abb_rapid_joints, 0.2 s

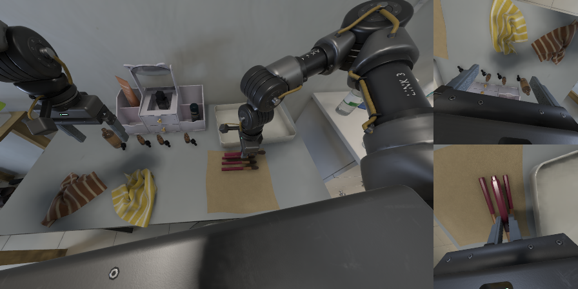R joints 104 25 -110 132 -71 -1 112, 391 -173 71, 1 0 -100, 99 -12 1, 14. L joints 134 37 -116 127 -71 29 -12, 420 251 241, 0 1 -100, 17 99 1, 110. Torso joints 624. Base. Head -11 55. Camera 121 -14 558, 56 -11 -82, -19 -98 0
T_ROB_R: MoveAbsJ [103.7,24.7,-110.4,132.4,-71.1,-0.8,112.4], vmax, fine, tool0;
T_ROB_R: g_MoveTo 13.6;
T_ROB_L: MoveAbsJ [133.7,36.8,-115.7,127.3,-71.2,28.6,-12.4], vmax, fine, tool0;
T_ROB_L: g_MoveTo 110.0;
Set_torso [623.6];
Set_base [0.0,0.0,0.0];
Set_head [-10.8,55.4];

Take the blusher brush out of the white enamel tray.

T_ROB_R: MoveAbsJ [102.4,20.6,-110.9,138.1,-70.4,-4.1,121.8], vmax, fine, tool0;
T_ROB_R: g_MoveTo 9.4;
Set_base [0.1,0.0,0.0];
